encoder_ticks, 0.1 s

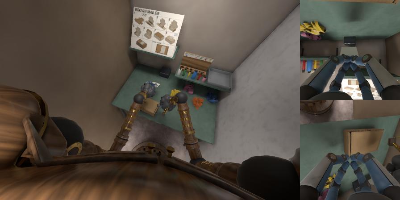R joints -70 -7 48 122 20 -95 2, 519 -20 155, 22 37 -90, 85 38 37, 12, tips 0 -16 179, 16 0 179, 0 16 179, -16 0 179. L joints -10 -10 -4 117 2 -44 -48, 681 87 205, 85 -23 -47, -13 77 -62, 3, tips 0 11 178, 10 0 178, -1 -12 177, -11 0 177. Torso joints 530. Base. Head 10 60. Camera 99 12 958, 49 9 -87, 18 -98 0
1254,1967,2599,3435,2276,964,2066,12,0,-16,179,16,0,179,0,16,179,-16,0,179,1938,1932,2008,3377,2075,1542,1499,3,0,11,178,10,0,178,-1,-12,177,-11,0,177,530,0,0,2048,2165,2732

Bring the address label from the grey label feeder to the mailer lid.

1254,1967,2599,3435,2275,964,2066,12,0,-15,178,16,0,178,0,15,178,-15,0,178,1936,1857,2025,3438,2109,1553,1461,0,0,5,174,-1,1,172,0,-2,172,-3,0,172,530,0,0,2048,2164,2731
